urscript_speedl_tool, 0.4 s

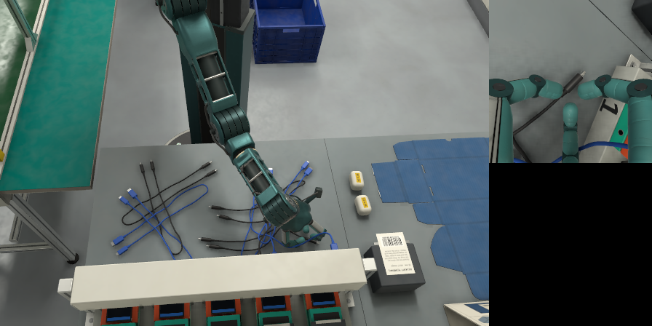R 228 1068 411, 47 85 -23, 0 -27 -96, 21, tips 0 -19 137, 16 9 136, -16 10 137. Base. Camera 1086, 4 85 52, 100 -4 0

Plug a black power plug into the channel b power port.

speedl(in_tool([-0.011, -0.002, 0.030, 0.00, 0.00, 0.00]), a=5)
rq_move(219)
set_thumb([0.000, 0.000, 0.000])
set_index([0.000, 0.000, 0.000])
set_middle([0.000, 0.000, 0.000])
set_base([0.000, 0.000, 0.000])
